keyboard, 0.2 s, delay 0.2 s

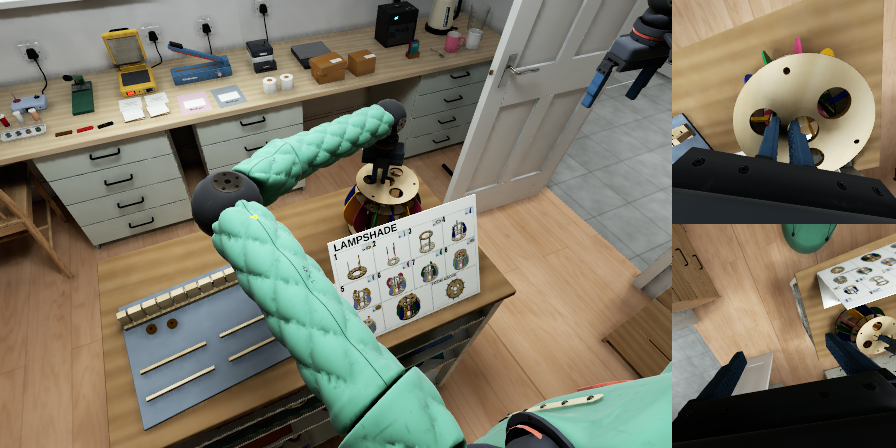R 602 434 745, 0 100 0, -95 0 -31, 110. L 150 767 832, 0 100 0, 99 0 -10, 14. Base. Camera 970, 2 76 65, 100 -3 0

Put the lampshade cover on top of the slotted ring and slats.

L> f7 x8
